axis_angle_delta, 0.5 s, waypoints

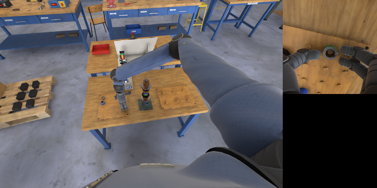R 725 40 13, 0 1 -100, -99 -15 0, 43, tips 0 -33 159, 15 32 160, -15 32 160. Base. Head -11 52. Camera 133 -17 929, 60 -11 -80, -18 -98 0

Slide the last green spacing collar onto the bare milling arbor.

position: 0.0 0.0 -0.9; rotation: 0.00 -0.98 0.20 0.5; gripper: 3.7; thumb: 0.0 0.4 0.0; index: 0.0 -0.4 0.0; middle: 0.0 -0.4 0.0
